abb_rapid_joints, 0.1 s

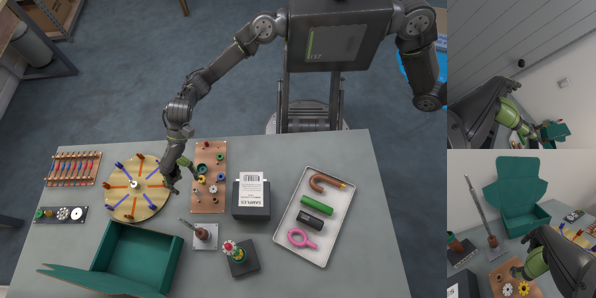R joints 34 53 -2 100 43 -82 66, 561 -436 144, 42 37 -83, 67 -74 1, 38, tips 15 10 125, 15 84 126, 6 44 74, -10 40 66, -21 39 59. L joints 17 26 56 127 85 -89 76, 380 365 287, 48 -87 8, -88 -47 12, 96, tips 15 12 123, 21 -106 124, 4 -106 125, -13 -107 122, -28 -104 102. Torso joints 270. Base. Camera 798 -166 878, -43 -20 -88, -12 98 -17
T_ROB_R: MoveAbsJ [34.4,53.3,-2.3,100.4,42.5,-81.9,66.4], vmax, fine, tool0;
T_ROB_R: g_MoveTo 38.5;
T_ROB_R: Set_thumb [14.7,10.2,124.6];
T_ROB_R: Set_index [14.6,83.7,125.8];
T_ROB_R: Set_middle [6.2,43.7,73.9];
T_ROB_R: Set_ring [-9.8,39.9,66.0];
T_ROB_R: Set_little [-21.4,39.4,59.2];
T_ROB_L: MoveAbsJ [16.8,26.0,56.2,127.4,84.7,-88.6,76.1], vmax, fine, tool0;
T_ROB_L: g_MoveTo 96.0;
T_ROB_L: Set_thumb [15.0,12.0,123.1];
T_ROB_L: Set_index [21.1,-105.6,124.2];
T_ROB_L: Set_middle [4.0,-106.2,125.3];
T_ROB_L: Set_ring [-12.6,-106.9,121.5];
T_ROB_L: Set_little [-28.2,-104.4,102.2];
Set_torso [269.9];
Set_base [0.0,0.0,0.0];

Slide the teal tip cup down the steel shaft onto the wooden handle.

T_ROB_R: MoveAbsJ [15.2,56.2,12.0,108.3,48.6,-76.7,65.6], vmax, fine, tool0;
T_ROB_R: Set_thumb [14.8,10.4,124.6];
T_ROB_R: Set_index [14.7,83.9,125.8];
T_ROB_R: Set_middle [6.2,43.8,73.9];
T_ROB_R: Set_ring [-9.8,39.8,66.0];
T_ROB_R: Set_little [-21.2,39.4,58.9];
